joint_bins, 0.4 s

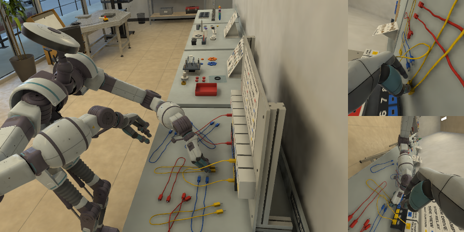R joints 92 83 -64 142 84 -41 -41, 536 -203 1142, 65 4 -76, 1 100 6, 9, tips 21 37 154, 23 79 155, 9 54 92. L joints 74 26 -65 96 40 -45 -33, 800 -86 881, 64 1 -76, -9 99 -6, 9, tips 19 -37 153, 24 -79 155, 9 -54 93. Torso joints 481. Base. Camera 836 -1181 1830, -15 85 -50, 99 14 -6

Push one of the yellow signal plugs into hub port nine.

128 128 128 128 128 128 128 18 128 128 128 128 128 128 128 128 128 128 128 128 128 128 128 128 19 131 128 128 128 128 128 128 128 128 128 128 128 128
